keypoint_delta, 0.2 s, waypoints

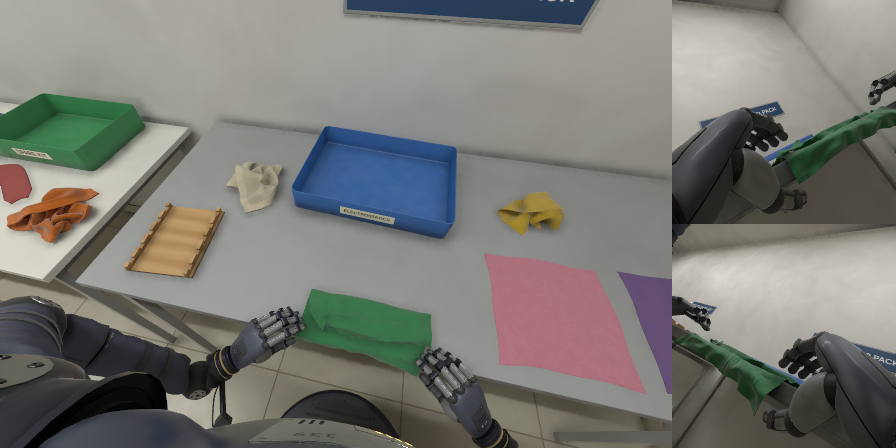R 187 649 108, -57 37 74, -23 -93 29, 53, tips 15 13 124, 21 81 125, 4 81 125, -13 82 122, -28 84 109. L -94 644 183, 82 38 43, -34 93 -17, 64, tips 15 -7 125, 21 -87 125, 4 -87 125, -13 -87 121, -27 -89 109. Base. Head 10 52. Camera 641, 0 79 61, 100 0 0

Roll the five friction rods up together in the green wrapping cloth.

R497500505501504499499496501t501500500i500500500m500499500r500499500l500499499 L505499504499504499501496501t500501500i500500500m500500500r500500500l500500500 B500500500 E500500
